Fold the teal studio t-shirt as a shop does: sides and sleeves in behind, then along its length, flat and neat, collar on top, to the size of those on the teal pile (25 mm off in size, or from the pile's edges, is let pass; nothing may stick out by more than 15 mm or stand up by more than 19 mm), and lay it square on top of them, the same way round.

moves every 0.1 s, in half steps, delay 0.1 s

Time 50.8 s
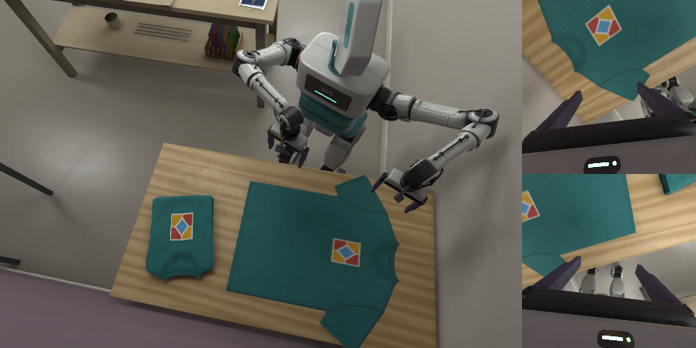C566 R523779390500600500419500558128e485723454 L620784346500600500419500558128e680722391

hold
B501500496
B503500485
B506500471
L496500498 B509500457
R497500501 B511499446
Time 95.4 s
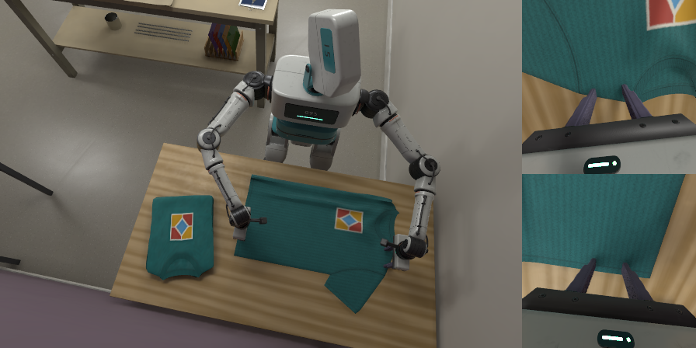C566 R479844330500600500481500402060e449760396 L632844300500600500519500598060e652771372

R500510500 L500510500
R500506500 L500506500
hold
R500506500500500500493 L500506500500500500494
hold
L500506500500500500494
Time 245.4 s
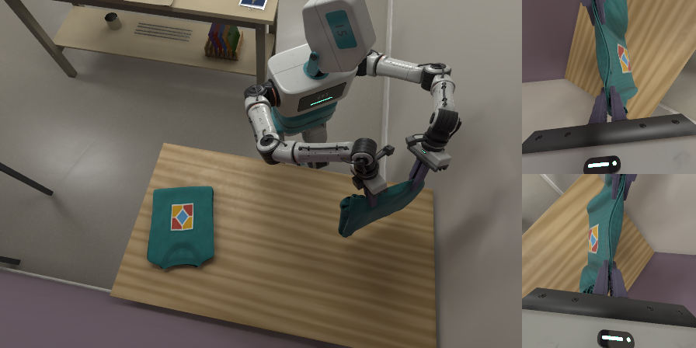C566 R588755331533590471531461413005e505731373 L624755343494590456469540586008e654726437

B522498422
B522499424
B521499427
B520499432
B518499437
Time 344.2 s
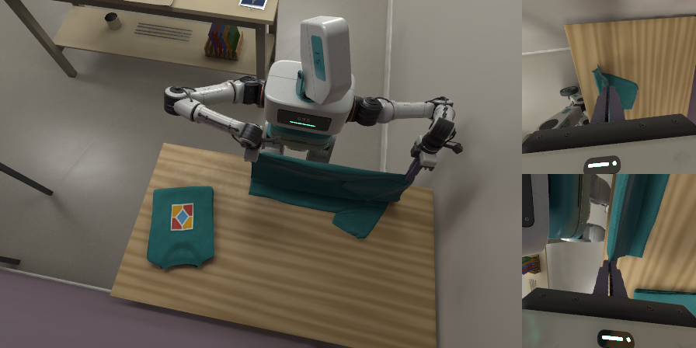C566 R494788398504597524481524405004e425727419 L644788369495596473482473405004e680769437

hold
hold
hold
hold
hold
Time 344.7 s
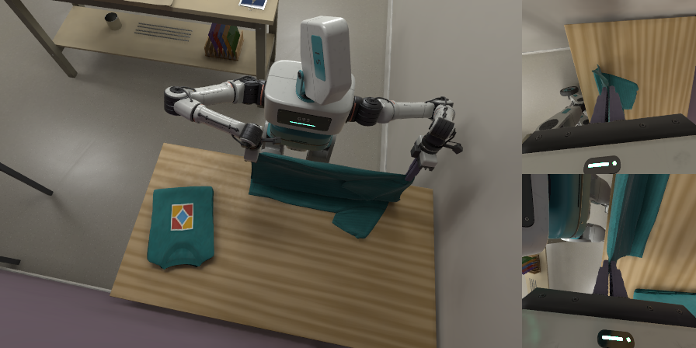C566 R494788398504597524481524405004e425727419 L644788369495596473482473405004e680769437

hold
hold
hold
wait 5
R499504493 L499502493
R496506485 L498504484503500499500
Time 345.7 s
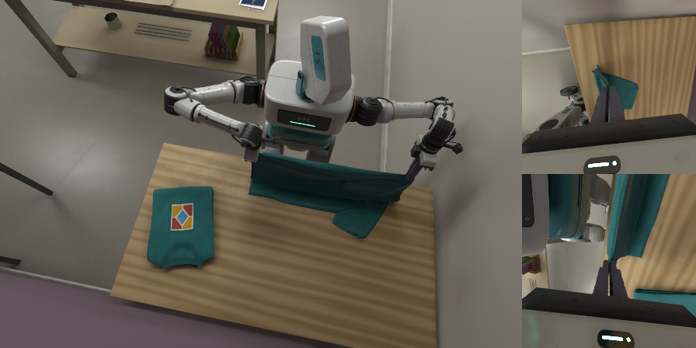C566 R494788398504597524481524405004e425727419 L644788369495596473482473405004e680769437

R496508479 L496508479507500499500
R495510476 L497508477507500499500
R495510476 L497510477507500499500
R494512473 L495512476507500499500
R495516472 L495516472507500499500
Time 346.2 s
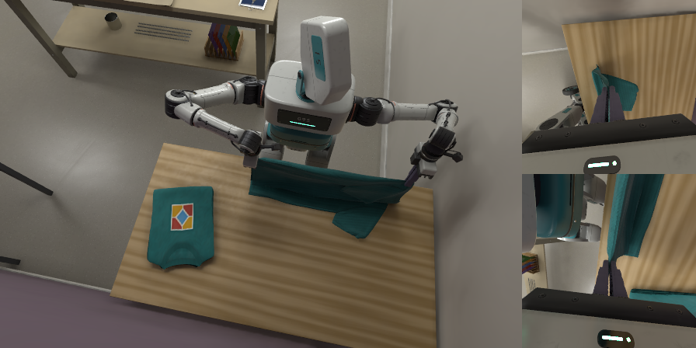C566 R493790392504597524481524405004e426729416 L643790364496598479481478404004e681765430

R495518472e505504489 L493518471508500497500
R493522471500500500500e507504488 L495520472510500498500
R493524471503500499500 L495524472510500498500
R494528469 L494528469510500498500
R494532469 L495530467510500498500
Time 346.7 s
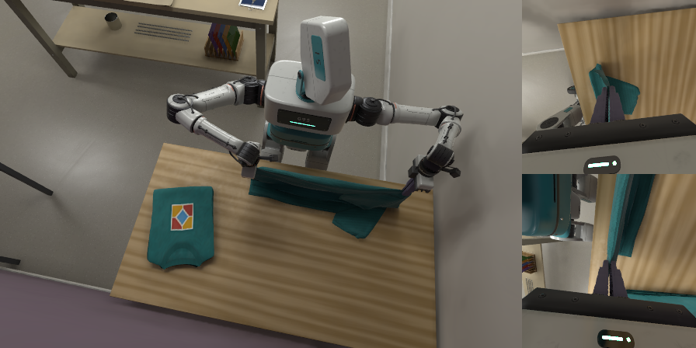C566 R491796384505597525482525405004e427731412 L641796356498599488481488403004e681761420

R494534469500500500500 L494534469510500498500
R494536469 L494536469510500498500
R493538466502500501500 L495536467510500498500
R493538466 L495538467512500497500
R494538465 L494538465512500497500
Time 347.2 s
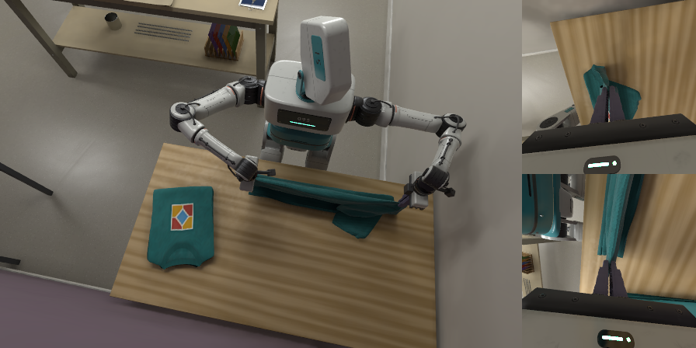C566 R489805376505596526482527405004e429737407 L640804348499600497481497402004e679759409

R494538465501500498500e513514480 L492538464512500498500
R494536465503500499500 L492536464512500498500
R492536464503500499500 L494536465512500497500
R492538464503500499500 L494536465511500496500
R492536464502500501500 L494536465511500496500
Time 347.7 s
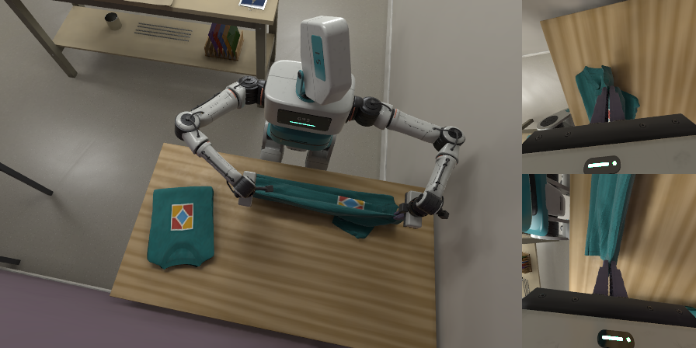C566 R487816366506596529482530406004e433742401 L638816337502599512481512403004e673758394

R494534465502500501500 L494536463510500498500
R494534465503500499500 L494536465512500498500
R493534466503500499500 L493534466512500498500
R493534466503500499500 L493532466510500498500
R495532467503500499500 L495530467508500497500
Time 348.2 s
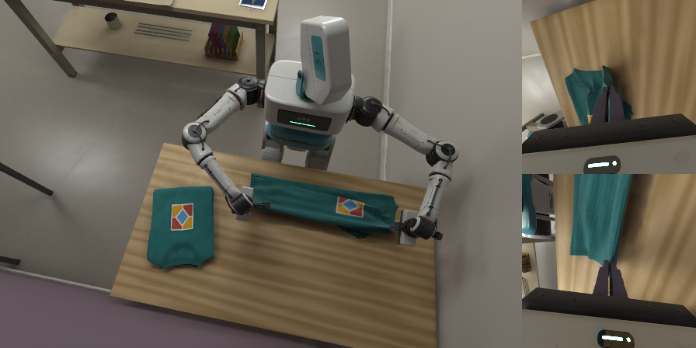C566 R485826356506594532482533407004e439749394 L636826327504597523482524405004e664760380

R494530469502500501500e527516479 L494530469508500497500
R493530471502500501500e526516481 L494530469508500497500
R495530472503500499500e525522483 L495530472507500499500
R495526472503500499500e528522481 L495528472505500498500
R496524474e527518483 L496524474505500498500
